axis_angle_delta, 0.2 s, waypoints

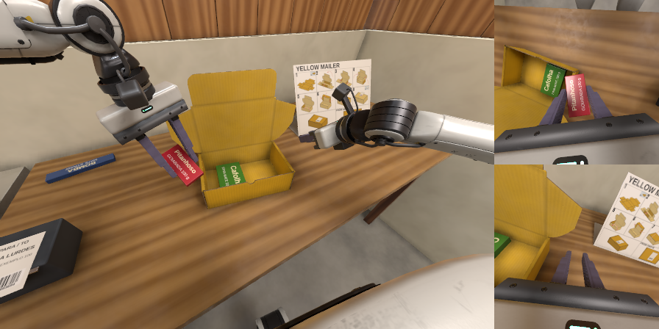R 519 -368 128, 78 -7 -62, 5 -98 18, 28. L 474 24 163, 3 -18 -98, -41 89 -18, 50. Base. Head -19 43. Camera 148 -27 429, 69 -24 -68, -33 -94 0

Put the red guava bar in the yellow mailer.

right position: 0.0 0.0 0.0
left position: -0.4 -6.2 0.0; rotation: -0.32 0.27 0.91 15.2; gripper: 4.7
base: 0.0 0.0 0.0
